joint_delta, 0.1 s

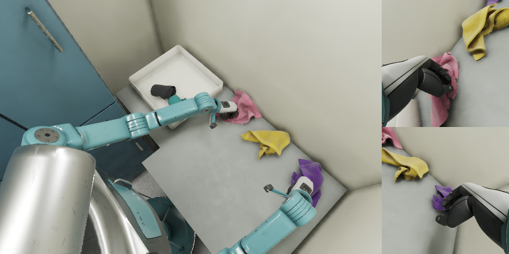R joints 34 10 1 92 10 -84 0, 582 -285 908, 0 0 -100, 100 -1 0, 29, tips 15 25 124, 21 69 125, 4 69 125. L joints 50 5 -31 55 21 -51 6, 657 113 828, 7 -2 -100, -95 29 -8, 14, tips 15 -34 124, 22 -62 126, 4 -63 126. Torso joints 333. Base. Camera 258 -181 1744, 23 37 -90, 76 -64 -7

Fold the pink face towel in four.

R500500500500500500500501t500500500i500500500m500500500 L484514502549498478506538t500519500i498476498m500481499 B500500500
